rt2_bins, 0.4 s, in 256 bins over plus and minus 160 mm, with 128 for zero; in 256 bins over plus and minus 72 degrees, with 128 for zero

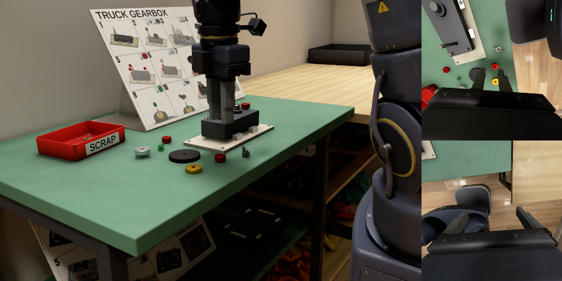R 266 -276 218, 0 0 -100, 0 -100 0, 110. L 405 144 83, 0 -1 -100, -95 33 0, 28. Camera -22 703 263, 60 -74 -31, -78 -62 -3

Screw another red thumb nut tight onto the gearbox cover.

0 128 128 128 128 128 128 0 124 138 102 129 128 202 191
